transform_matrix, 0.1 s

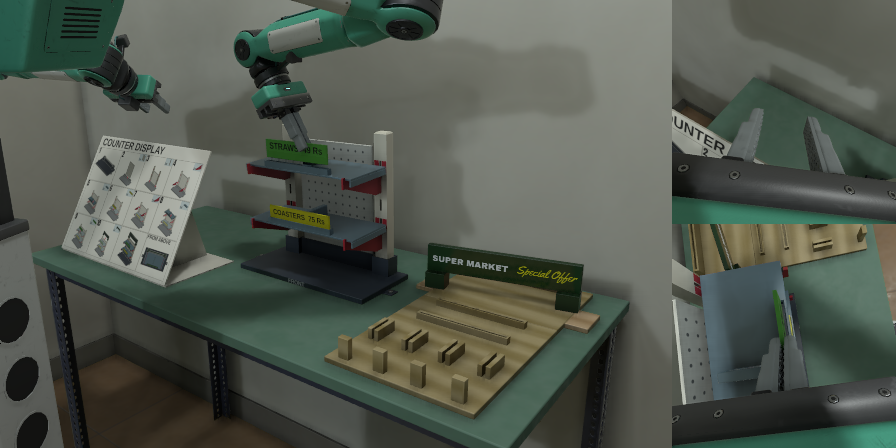R 349 -380 285, -16 -48 -86, -93 37 -4, 2. L 494 37 335, 86 1 -51, 0 -100 -1, 42. Base. Camera -771 -791 478, 92 28 -29, 29 -96 -2
right matrix: -0.337 -0.928 -0.156 0.349 -0.795 0.370 -0.481 -0.380 0.504 -0.038 -0.863 0.285; gripper: 0.002
left matrix: 0.506 0.003 0.862 0.494 -0.007 -1.000 0.008 0.037 0.862 -0.010 -0.506 0.335; gripper: 0.042
base: 0.000 0.000 0.000

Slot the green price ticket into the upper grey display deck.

right matrix: -0.337 -0.929 -0.156 0.348 -0.795 0.369 -0.482 -0.380 0.505 -0.039 -0.862 0.279; gripper: 0.000
left matrix: 0.506 0.003 0.863 0.494 -0.007 -1.000 0.008 0.037 0.862 -0.010 -0.506 0.335
base: 0.000 0.000 -0.001
